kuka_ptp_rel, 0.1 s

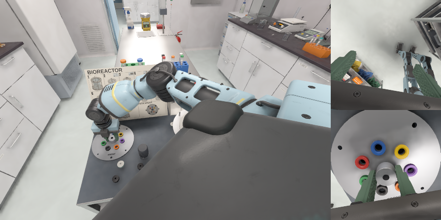R joints 101 18 -116 61 98 -61 85, 584 -173 29, 0 0 -100, -68 -73 0, 36. L joints 129 87 -79 126 -70 113 -136, 308 411 386, 0 0 -100, 0 -100 0, 110. Torso joints 462. Base. Head -49 45. Camera 132 -61 621, 46 -53 -71, -76 -65 0

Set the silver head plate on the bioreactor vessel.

R: PTP_REL {A1 1.13, A2 0.73, A3 0.27, A4 1.65, A5 -0.11, A6 -0.76, A7 0.73}
R: GRIP(20.7)
L: PTP_REL {A1 0.03, A2 0.09, A3 0.03, A4 0.08, A5 0.04, A6 0.02, A7 0.01}
